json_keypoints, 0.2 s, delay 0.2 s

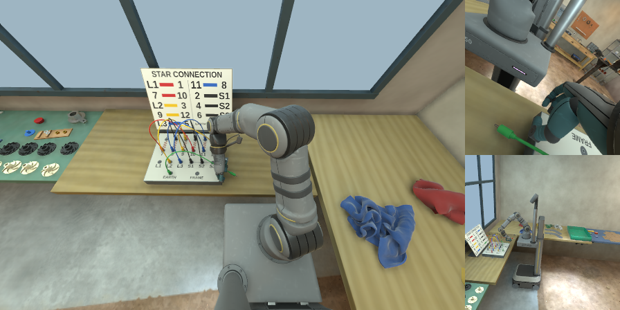R 293 191 61, -4 -18 -98, -97 22 0, 13, tips 14 22 91, 14 58 91, 5 36 62. Base. Head 0 57. Camera 9 159 663, 54 0 -84, 0 -100 0
{"arm": {"points": [298.4, 212.5, 179.3, 309.2, 186.9, 61.4, 277.2, 194.2, 61.5], "thumb": [14.0, 21.5, 90.5], "index": [14.2, 57.6, 91.4], "middle": [5.2, 36.4, 62.1]}, "base": [0.0, 0.0, 0.000], "head": [-0.002, 0.999]}

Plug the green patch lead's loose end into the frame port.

{"arm": {"points": [304.3, 211.7, 174.1, 316.3, 181.7, 57.1, 280.8, 190.2, 57.0], "thumb": [14.0, 18.5, 90.5], "index": [14.2, 59.6, 91.4], "middle": [5.2, 36.3, 62.0]}, "base": [0.0, -0.1, 0.000], "head": [-0.003, 0.999]}
